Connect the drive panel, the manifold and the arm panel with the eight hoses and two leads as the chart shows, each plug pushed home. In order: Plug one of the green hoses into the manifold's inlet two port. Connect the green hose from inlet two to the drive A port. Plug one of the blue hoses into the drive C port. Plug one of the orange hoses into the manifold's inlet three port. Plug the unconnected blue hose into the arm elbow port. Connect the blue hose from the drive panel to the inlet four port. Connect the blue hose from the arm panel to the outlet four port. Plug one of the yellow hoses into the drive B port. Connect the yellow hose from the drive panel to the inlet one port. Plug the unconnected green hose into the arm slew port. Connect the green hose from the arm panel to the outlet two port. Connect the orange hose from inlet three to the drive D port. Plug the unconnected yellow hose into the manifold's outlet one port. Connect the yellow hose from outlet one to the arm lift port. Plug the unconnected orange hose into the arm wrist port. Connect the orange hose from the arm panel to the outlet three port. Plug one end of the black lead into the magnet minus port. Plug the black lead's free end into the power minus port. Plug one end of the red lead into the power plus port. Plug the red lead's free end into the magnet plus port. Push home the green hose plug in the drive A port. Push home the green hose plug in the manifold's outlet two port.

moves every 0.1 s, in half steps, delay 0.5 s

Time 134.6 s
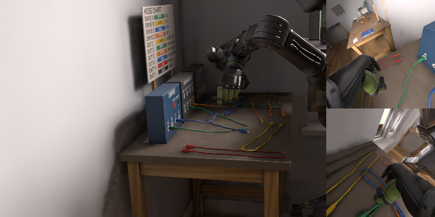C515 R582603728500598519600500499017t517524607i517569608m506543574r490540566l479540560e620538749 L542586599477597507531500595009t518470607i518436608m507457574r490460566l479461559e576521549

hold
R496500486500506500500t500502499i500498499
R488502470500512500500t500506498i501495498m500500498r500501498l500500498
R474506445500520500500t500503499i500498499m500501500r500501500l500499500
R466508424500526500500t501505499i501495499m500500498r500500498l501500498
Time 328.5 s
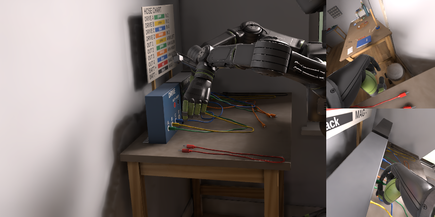C515 R525593678477597505541505591001t517535607i519557609m507545563r490543556l478542551e590532689 L510585558477597508532500595009t517470607i518436608m506457574r490460566l479460560e565534513

Rt504514492i503486491
Rt504516491i504484490
R497498505
R493498508
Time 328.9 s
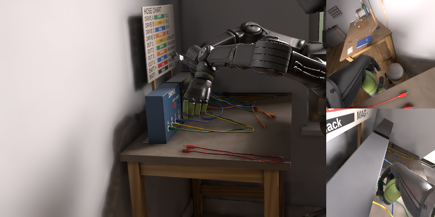C515 R524593678477597505540505591001t516535606i518557609m507545563r490543556l478542551e589533688 L510585558477597508532500595009t517470607i518436608m506457574r490460566l479460560e565534513

R491498507
R490498508
hold
hold
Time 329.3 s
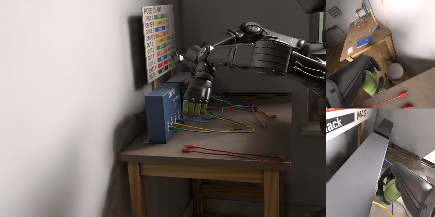C515 R524593678476597505540505591000t516536606i518557609m507545563r490543556l478542551e589533688 L510585558477597508532500595009t517470607i518436608m506457574r490460566l479460560e565534513

hold
hold
hold
R498496503
